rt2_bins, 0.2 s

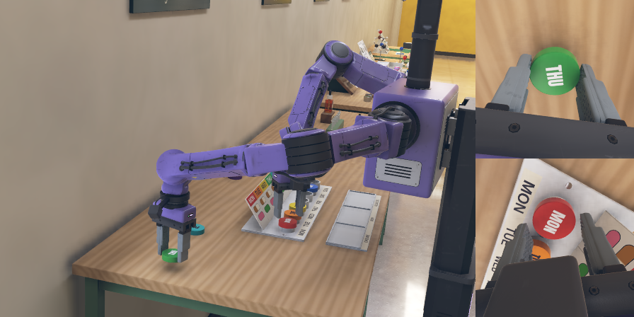R 332 122 54, 0 0 -100, 70 71 0, 55. L 491 482 32, 0 0 -100, 98 -18 0, 50. Base. Camera -181 1675 660, 38 -88 -27, -91 -42 6

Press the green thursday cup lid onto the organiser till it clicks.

0 139 116 156 128 128 93 64 121 96 148 128 128 128 153 128 128 128
